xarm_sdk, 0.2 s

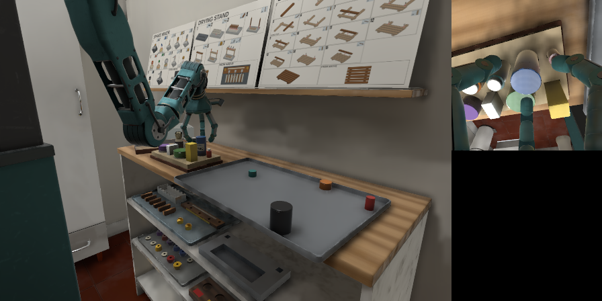R 492 79 96, 6 0 -100, -84 -53 -5, 69, tips 0 -43 152, 37 21 152, -37 21 153. Camera -217 -525 287, 79 55 -25, 57 -82 -1
arm.set_servo_cartesian([491.8, 79.2, 96.3, -177.0, -2.0, -57.7])
arm.set_gripper_position(397)
arm.move_thumb(0.0, -43.1, 152.3)
arm.move_index(36.8, 21.3, 152.1)
arm.move_middle(-37.2, 21.4, 152.5)

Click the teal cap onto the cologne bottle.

arm.set_servo_cartesian([491.8, 73.6, 107.2, -177.0, -2.0, -57.7])
arm.set_gripper_position(403)
arm.move_thumb(0.0, -43.4, 152.0)
arm.move_index(37.4, 21.5, 152.2)
arm.move_middle(-38.2, 22.0, 152.3)
